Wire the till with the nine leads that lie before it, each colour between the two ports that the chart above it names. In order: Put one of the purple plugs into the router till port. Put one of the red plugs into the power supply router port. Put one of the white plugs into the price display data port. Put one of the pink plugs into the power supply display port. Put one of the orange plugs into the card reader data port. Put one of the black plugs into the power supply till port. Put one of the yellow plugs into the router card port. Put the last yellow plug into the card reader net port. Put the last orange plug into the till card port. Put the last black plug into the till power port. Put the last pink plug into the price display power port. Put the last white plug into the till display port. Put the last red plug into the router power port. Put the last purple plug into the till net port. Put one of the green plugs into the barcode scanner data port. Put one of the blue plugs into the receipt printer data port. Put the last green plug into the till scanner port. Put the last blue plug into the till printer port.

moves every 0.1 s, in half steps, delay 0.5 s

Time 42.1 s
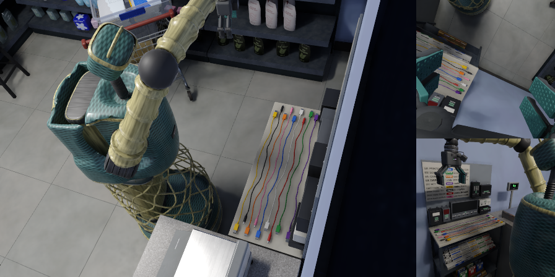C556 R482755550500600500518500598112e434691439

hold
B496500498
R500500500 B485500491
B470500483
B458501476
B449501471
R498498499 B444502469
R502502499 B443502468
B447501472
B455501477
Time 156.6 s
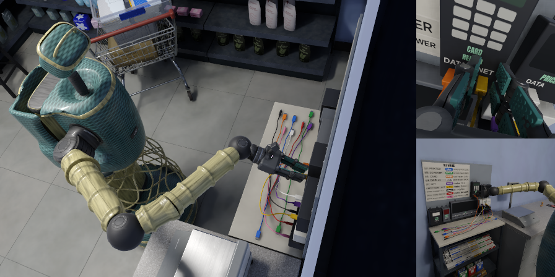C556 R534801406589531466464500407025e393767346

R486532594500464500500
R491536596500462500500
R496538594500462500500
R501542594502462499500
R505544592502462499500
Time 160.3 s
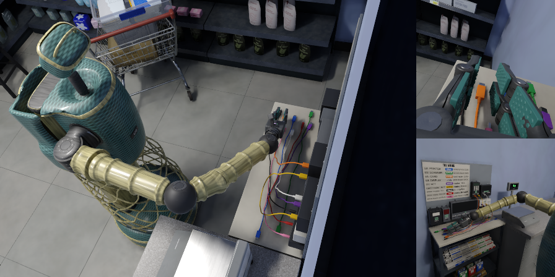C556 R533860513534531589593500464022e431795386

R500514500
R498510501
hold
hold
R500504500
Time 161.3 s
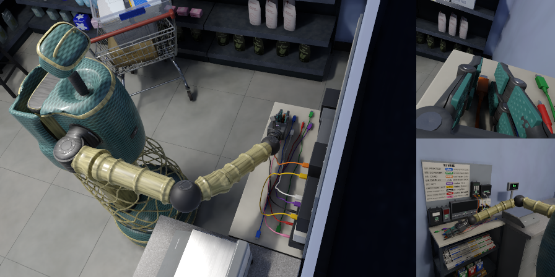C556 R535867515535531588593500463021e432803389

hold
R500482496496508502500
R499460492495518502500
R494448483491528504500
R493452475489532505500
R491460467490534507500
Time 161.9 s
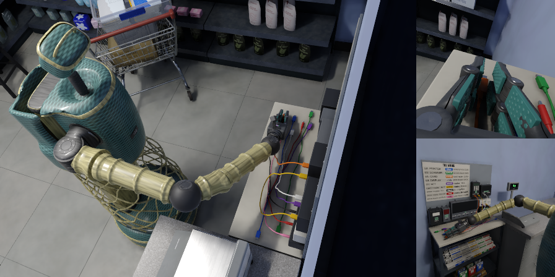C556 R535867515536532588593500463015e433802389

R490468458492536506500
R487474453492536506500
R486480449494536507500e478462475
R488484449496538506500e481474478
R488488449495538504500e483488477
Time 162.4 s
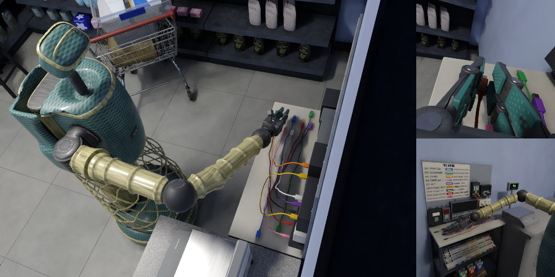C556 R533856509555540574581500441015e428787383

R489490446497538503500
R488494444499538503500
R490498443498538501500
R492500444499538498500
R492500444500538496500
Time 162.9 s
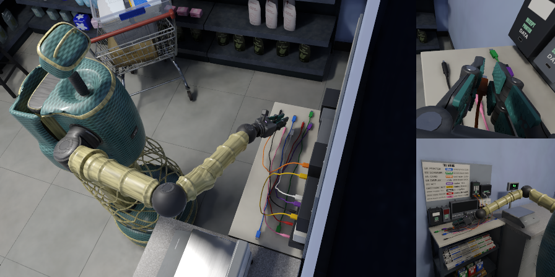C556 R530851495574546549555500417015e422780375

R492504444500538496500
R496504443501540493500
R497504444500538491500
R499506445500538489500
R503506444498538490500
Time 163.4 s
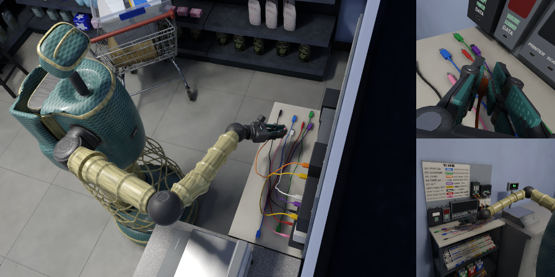C556 R526850477587546517519500402015e419783369

R511506447497538488500
R517508451497536488500
R523508459498530490500
R526504471497522493500
R518502485498512495500
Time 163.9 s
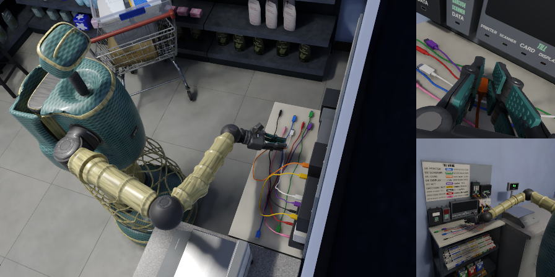C556 R526851463591539488488500401015e420789369

hold
R501500502
hold
hold
hold
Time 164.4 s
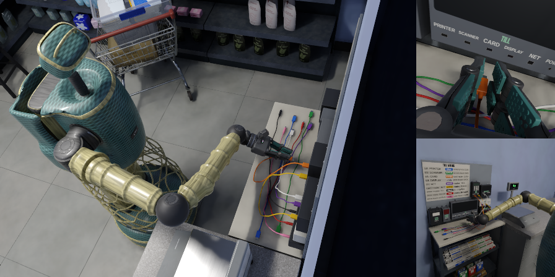C556 R531853453589532466464500407015e424794374

hold
R503498501
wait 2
R500500500
hold
R513498494
R538490483
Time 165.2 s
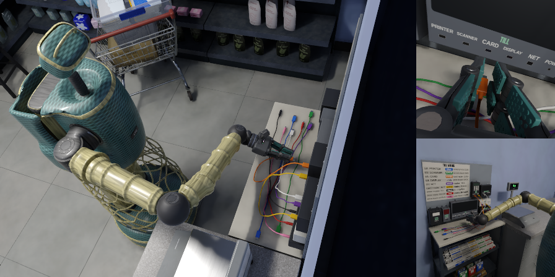C556 R532852453589531466464500407015e424794374

R555488477
R555492477
R546496481
R535498486
R526500490
R517500494
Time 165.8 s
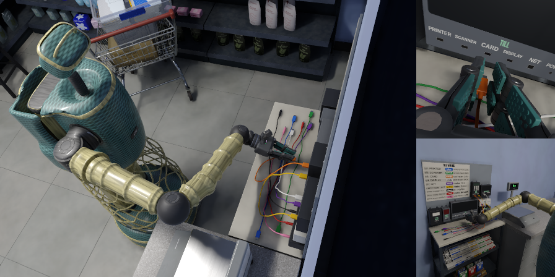C556 R537851451589531466464500407015e424793375

R512500497
R509500496
R511500495
hold
hold
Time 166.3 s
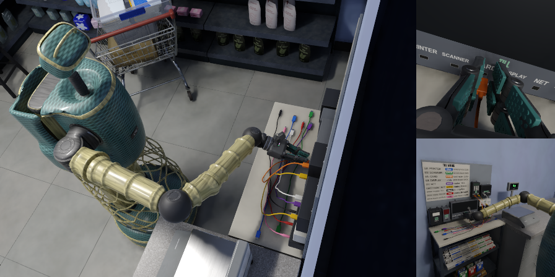C556 R548851446589531466464500407015e426794377

hold
R511500495
R515500493
R519500494
R523502492
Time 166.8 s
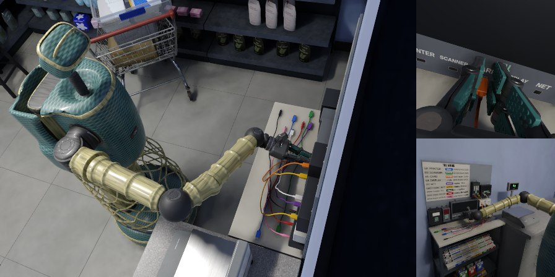C556 R549851446588532466464500407015e426794377

R516500493
hold
hold
R507500497
R497500499
hold
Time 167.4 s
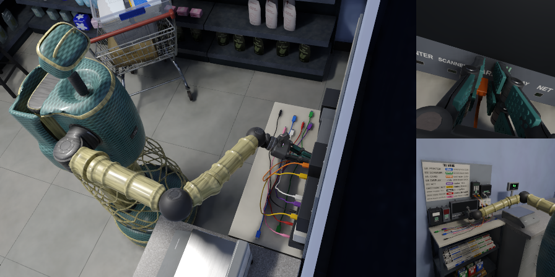C556 R551851446588533466464499407015e426794377

R498500501
hold
hold
hold
hold
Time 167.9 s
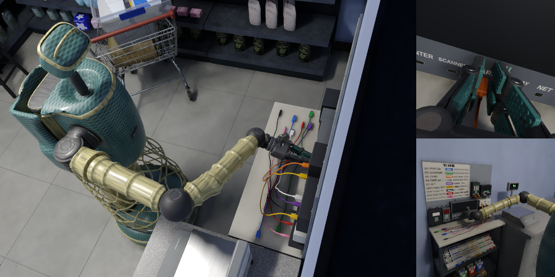C556 R550851446589531466464500407015e426794377

R496498500
hold
hold
R496498500501500502510
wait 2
R501500502
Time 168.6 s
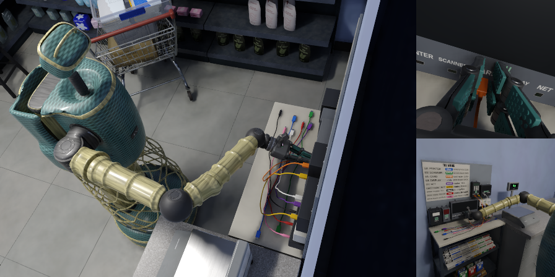C556 R550851446589531466465500406015e426794377

hold
hold
hold
R477492513
R456484524500496500500
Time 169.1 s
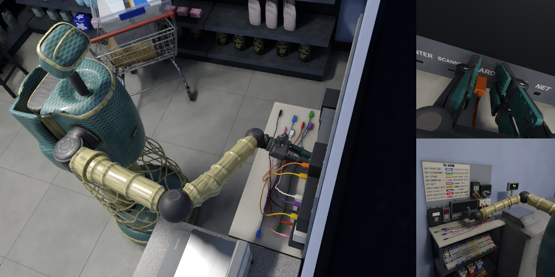C556 R550851445589532466465500406025e425794376

R450480536501484506500
R453484541502472510500
R459486545503466512500
R462488552503464512500
R467488559501464513500
R474490563500462511500
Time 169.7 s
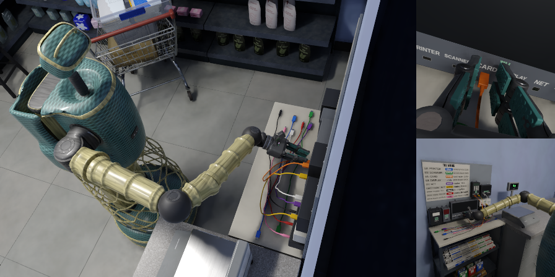C556 R544849449589532469467500405025e423791374

R476492564500462511500
R479494565500462509500
R482496567501462506500
R486500570500462504500
R489502569501462502500
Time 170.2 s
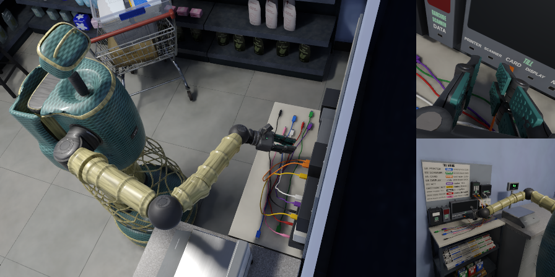C556 R533845465590543502502499400025e418784367

R492502570502460499500
R494504569501460497500
R497506570503462497500
R497510572505462496500
R499514566504462494500
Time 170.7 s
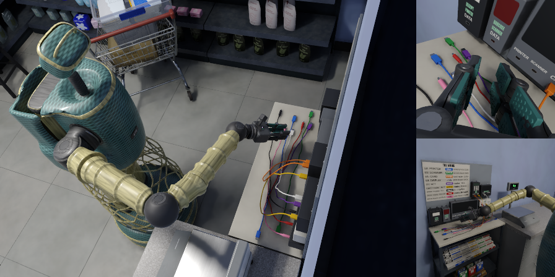C556 R528844482583547529533499406025e418779369

R500516564506462493500
R502518563508462494500
R504526562510462493500
R503532556512464492500
R502536539510470493500
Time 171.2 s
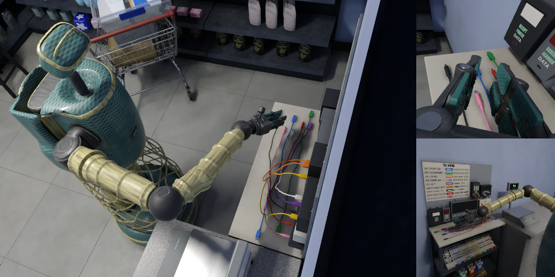C556 R527847500569544557564500423025e423780375

R501534522508476494500
R499522512505484498500
hold
hold
hold
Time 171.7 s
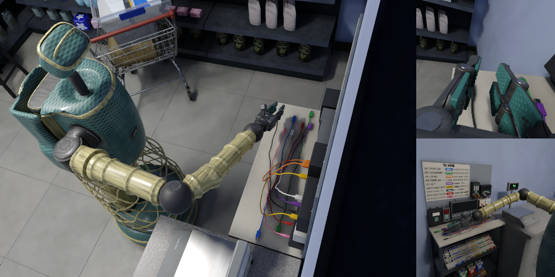C556 R528853516548535580586500448025e429791383

hold
hold
R502500499
R503500501
hold
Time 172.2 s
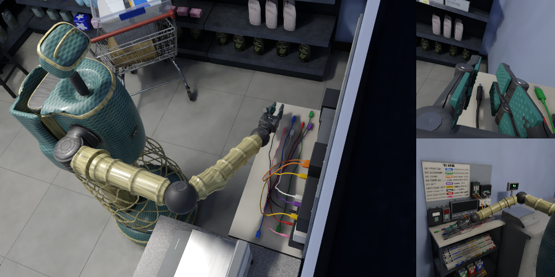C556 R528857518541532585590500456025e430795384

hold
hold
R509516511500494500491
R516534521500488500500
R515540518
R505532506
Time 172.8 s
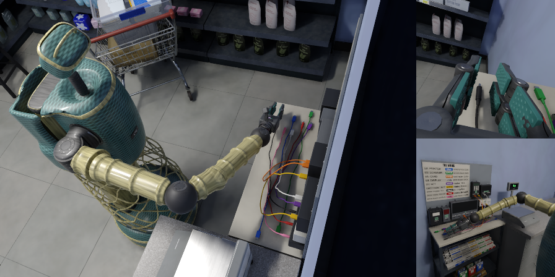C556 R528857519541532585590500456025e430795385

R499522498
R497516499
R499514503
R499510503
hold
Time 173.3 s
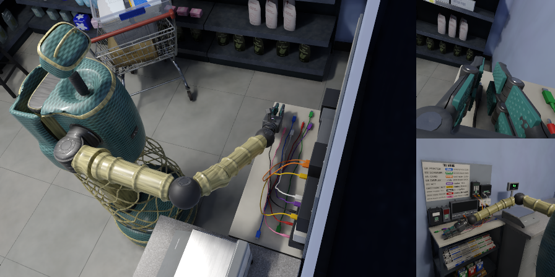C556 R531865522537532587592500461016e433799390

hold
hold
R500502500500498500492
R500502500500498500492
R500502500500500500492
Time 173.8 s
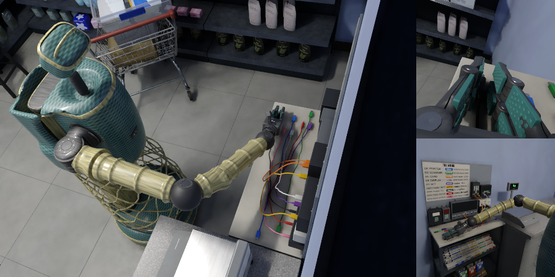C556 R530867521537532587592500461016e433802390

R500502500500500500495
R500502500498500501495
R500502500498500501495
hold
hold
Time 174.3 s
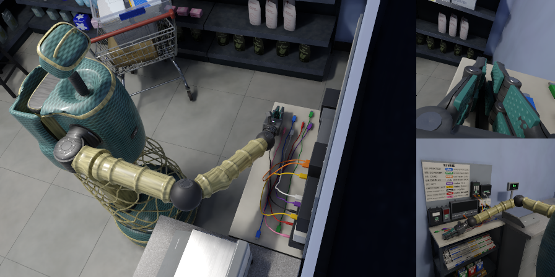C556 R530867521536531588592500462010e433802390

R500476496498508501500
R502450490495518502500
R501434478491526504500
R501434464489532505500
R502442451490534507500
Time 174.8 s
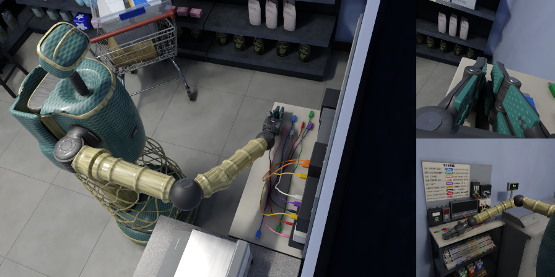C556 R530867521536531588592500462010e433802390

R501450440492534506500
R501458434492536506500e471438469
R501466429494536507500
R501472425494538507500
R499478421495538504500
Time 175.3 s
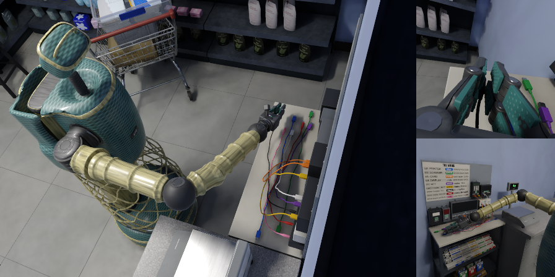C556 R531852513555539574580500440010e429785384

R497482420497538503500
R498488418499538503500
R496494418498538501500
R496498418499538498500
R494500419500538496500
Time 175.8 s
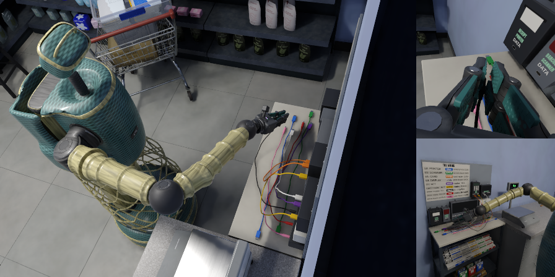C556 R531843493574546549555500416010e421774374

R494502419500538496500e485514476
R492506420499536494500e486512478
R490508421499536492500
R490512419500538489500
R490514419500538489500
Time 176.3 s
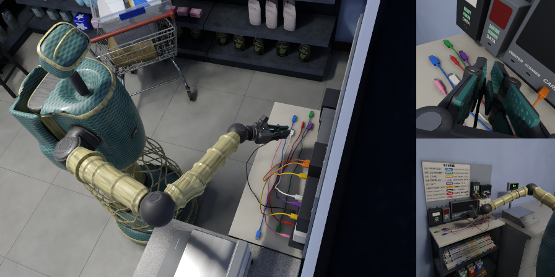C556 R529841468587546517519500402010e414777365

R487516423498538490500
R486516425497536488500
R481522421495530489500
R478528418497524493500
R478528422498514496500
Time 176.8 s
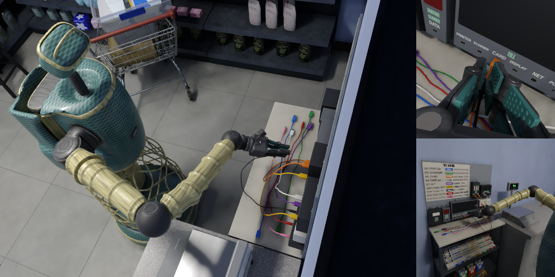C556 R527843448591539489488500401010e411782359

R478528431
R479524448
R485516467
R495508485
R499502498
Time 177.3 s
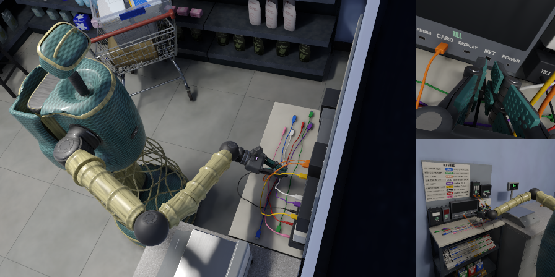C556 R522849426589532466465499407010e406787353

hold
hold
R525494488
R550488479
R558488478
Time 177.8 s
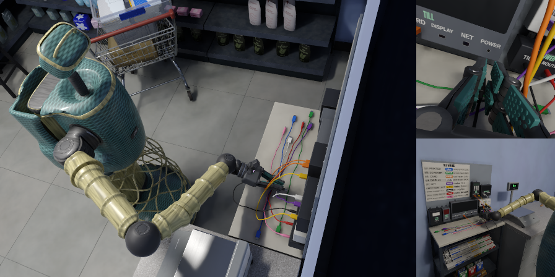C556 R518853418589532466464499407010e401789348

R553494480
R541496484
R530498489
R521498493
R514500496
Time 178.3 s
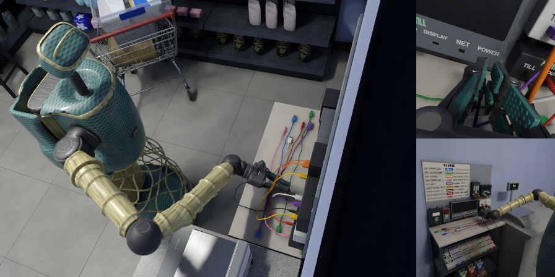C556 R527851414588532466464499407010e402789349

R512500497
R512500497
hold
R507500497
hold
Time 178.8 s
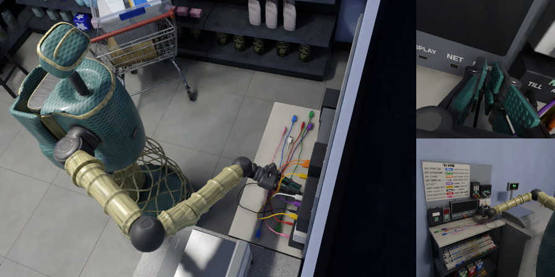C556 R535851411588532466464499407010e404789351

hold
R511500495
R516500493
R521500493
R523500492
R516500493
hold
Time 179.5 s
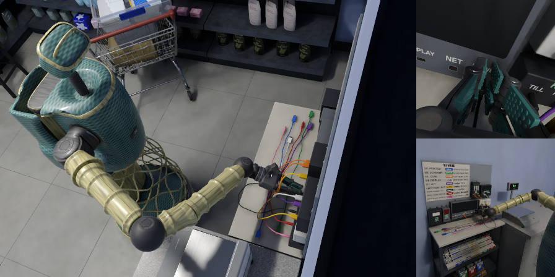C556 R536851411588532466464499407010e405789351

hold
R506500495
R497500499
hold
hold
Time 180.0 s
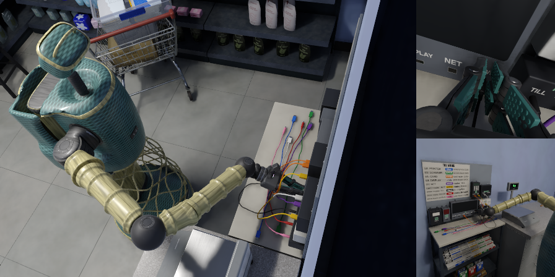C556 R537851411588534466464499407010e405789352

R498498501500500500510
hold
hold
hold
hold
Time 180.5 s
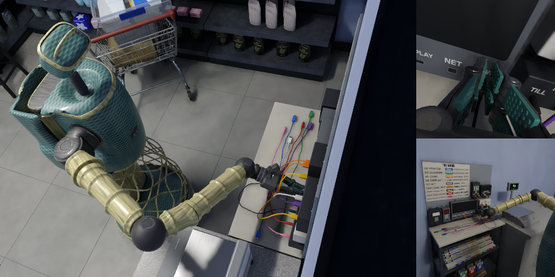C556 R537851411589532466464499407010e405789352

hold
R473494512500498500506
R444488527501494502500
R430484540502482505500
R425486547503470512500
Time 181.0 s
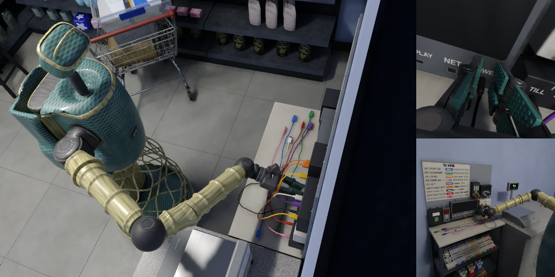C556 R537851411589532466464499407020e405789351

R426488555504464514500
R429488561503464512500
R433490570500464511500
R435492575500462511500
R442492581500462511500
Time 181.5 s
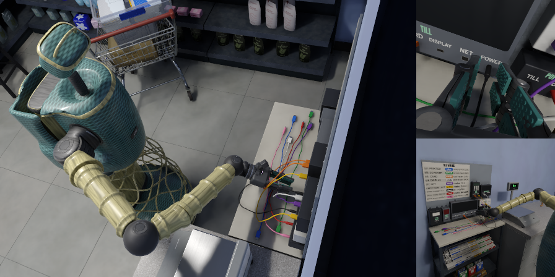C556 R523848418591536478477499403026e397785345

R448492585500462509500
R458494592501460506500
R467498596500460504500
R484500600501460502500
R502502600502460499500
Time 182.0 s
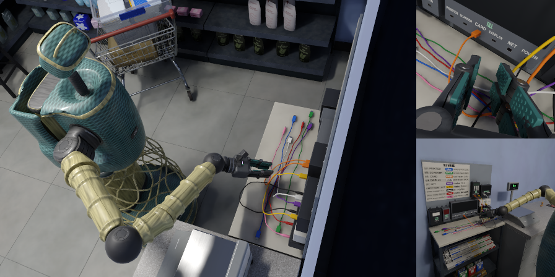C556 R505845437589545509511499401026e388777340

R524506597502460499500
R542510588503460497500
R558512579506460493500
R566516567506462493500
R573518555508462494500
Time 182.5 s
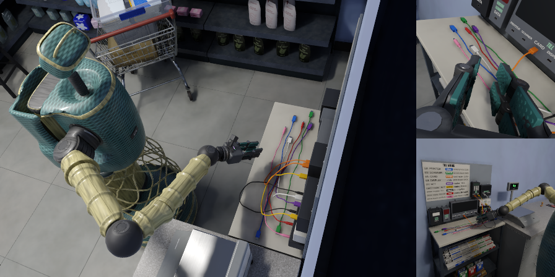C556 R499844466578547542548499412026e393773345

R578522550510462493500
R576528542509464491500
R570532532510468493500
R549534522508474494500
R530534513506480495500
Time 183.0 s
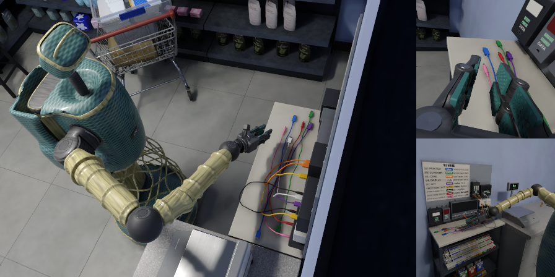C556 R514848483562541567574500433026e409778357

R513520505505490498500
R504506500
hold
R499500503
hold
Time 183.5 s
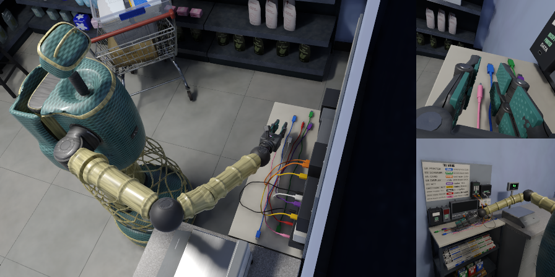C556 R530857492542532585590499456026e420793369

hold
R511518515500496500490e511522515
R519534527500492500500
R516540521500494500500
R507532506
